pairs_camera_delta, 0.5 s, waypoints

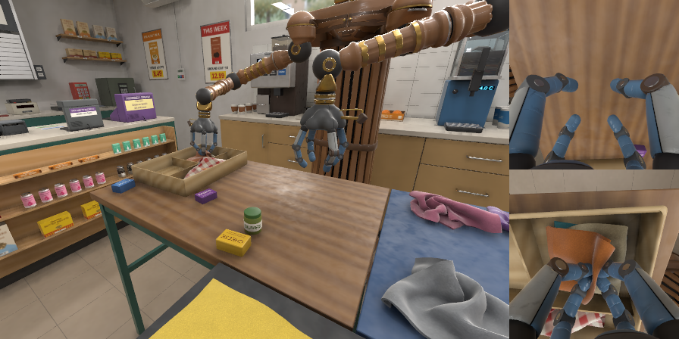R -264 -88 1201, -6 97 24, 98 1 20, 6, tips 0 -14 176, 12 2 175, 2 12 174, -11 -3 175. L 209 -27 741, 2 93 36, 19 35 -92, 81, tips 0 50 179, 50 0 178, 0 -50 179, -50 0 179. Base. Camera 391, -2 -93 -36

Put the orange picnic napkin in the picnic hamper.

R: position x=-1 y=-1 z=-1 grip=+25 thumb thumb_x=+0 thumb_y=-12 thumb_z=+4 index index_x=+13 index_y=-2 index_z=+4 middle middle_x=-2 middle_y=+13 middle_z=+5 ring ring_x=-14 ring_y=+3 ring_z=+5 | L: position x=+0 y=+0 z=+0 grip=+1 thumb thumb_x=+0 thumb_y=+0 thumb_z=+0 index index_x=+0 index_y=+0 index_z=+0 middle middle_x=+0 middle_y=+0 middle_z=+0 ring ring_x=+0 ring_y=+0 ring_z=+0
